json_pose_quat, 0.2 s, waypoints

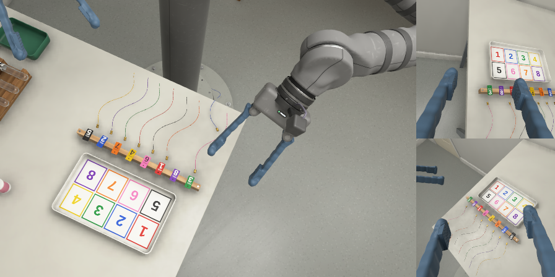R 421 -91 1160, 48 56 -68, 69 -71 -10, 111. L 488 254 1006, 66 -33 -67, -28 -94 19, 84. Camera 691 195 1669, -33 -1 -94, -29 95 9
{"right": {"position": [0.421, -0.091, 1.160], "rotation": [0.192, -0.856, -0.325, -0.352], "gripper": 0.111}, "left": {"position": [0.488, 0.254, 1.006], "rotation": [0.144, 0.910, -0.096, 0.377], "gripper": 0.084}}

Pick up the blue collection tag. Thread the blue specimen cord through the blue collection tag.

{"right": {"position": [0.420, -0.086, 1.142], "rotation": [0.313, -0.826, -0.322, -0.340], "gripper": 0.071}, "left": {"position": [0.479, 0.284, 0.975], "rotation": [0.147, 0.907, -0.081, 0.387], "gripper": 0.044}}
